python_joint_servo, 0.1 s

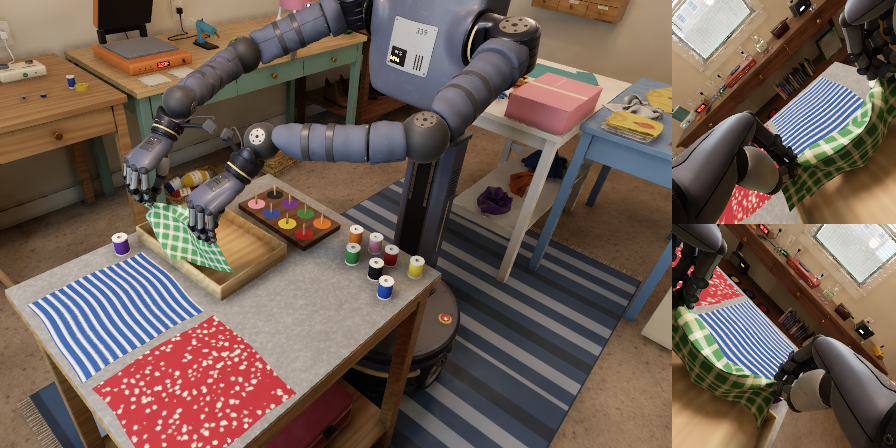R joints 60 34 -64 69 50 -43 19, 722 -204 921, 16 5 -99, 94 28 17, 0, tips 15 45 122, 21 57 125, 4 56 124, -12 53 121, -27 55 109. L joints 70 6 -85 61 30 -56 65, 705 -30 919, 16 -2 -99, -98 10 -16, 0, tips 16 -34 124, 24 -48 125, 5 -48 126, -13 -47 122, -28 -48 110. Torso joints 744. Base. Camera 1101 669 1525, -61 -53 -59, -69 72 7
right.servo_j([1.039, 0.597, -1.116, 1.210, 0.876, -0.748, 0.336])
right.gripper.move(0.000)
right.move_thumb(0.015, 0.045, 0.122)
right.move_index(0.021, 0.057, 0.125)
right.move_middle(0.004, 0.056, 0.124)
right.move_ring(-0.012, 0.053, 0.121)
right.move_little(-0.027, 0.055, 0.109)
left.servo_j([1.221, 0.106, -1.481, 1.064, 0.522, -0.981, 1.130])
left.gripper.move(0.000)
left.move_thumb(0.016, -0.034, 0.124)
left.move_index(0.024, -0.048, 0.125)
left.move_middle(0.005, -0.048, 0.126)
left.move_ring(-0.013, -0.047, 0.122)
left.move_little(-0.028, -0.048, 0.110)
torso.move(0.744)
base.move(0.000, 0.000, 0.000)

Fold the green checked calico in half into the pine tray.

right.servo_j([1.038, 0.600, -1.116, 1.202, 0.883, -0.742, 0.326])
right.move_thumb(0.017, 0.058, 0.116)
right.move_index(0.020, 0.047, 0.121)
right.move_middle(0.004, 0.054, 0.123)
left.servo_j([1.231, 0.099, -1.503, 1.055, 0.526, -0.970, 1.148])
left.move_thumb(0.017, -0.055, 0.117)
left.move_index(0.020, -0.037, 0.120)
left.move_middle(0.005, -0.041, 0.122)
